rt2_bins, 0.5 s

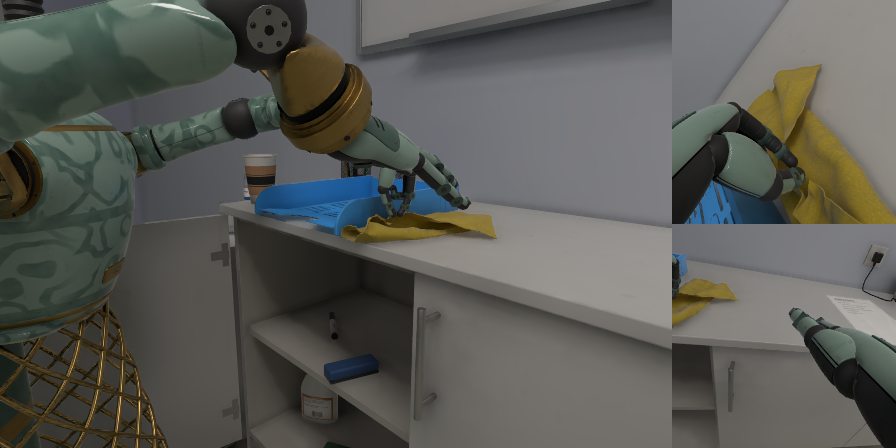R 476 -229 432, -8 54 -84, 98 20 3, 24, tips 47 87 63, 23 120 81, 4 127 88. L 560 88 373, 1 -3 -100, -92 -39 0, 0, tips 13 -31 103, 14 -46 103, 5 -36 61. Camera 431 -611 508, 4 98 -22, 100 -4 -1

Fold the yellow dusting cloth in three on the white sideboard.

0 128 128 128 128 128 128 178 128 128 128 128 128 128 128 128 128 125 127 122 128 128 128 242 128 128 128 128 128 128 128 129 128
